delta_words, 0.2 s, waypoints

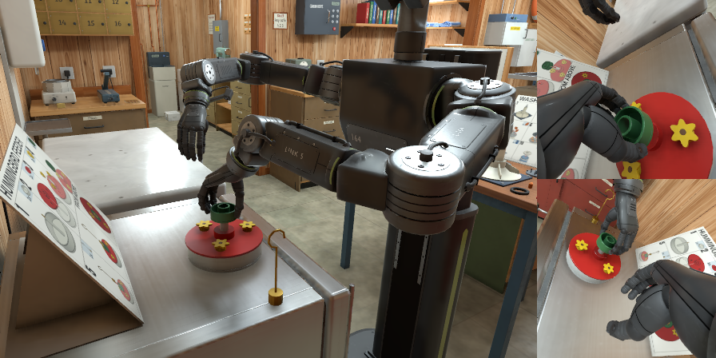R -166 272 907, 0 100 0, -2 0 -100, 41, tips 13 12 104, 18 66 106, 3 66 106, -10 67 103, -23 68 92. L -88 342 733, -2 100 -1, 85 1 -52, 49, tips 13 -10 104, 18 -71 105, 3 -72 105, -10 -67 102, -23 -68 91. Base. Camera 443, 0 35 94, 100 -1 0

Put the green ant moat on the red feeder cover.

R right 0 close 1t500500500i500501500m500500500l500500500 L down 22 tipaway 0 close 15t501484498i499510499m500508499r500501500 B500500500
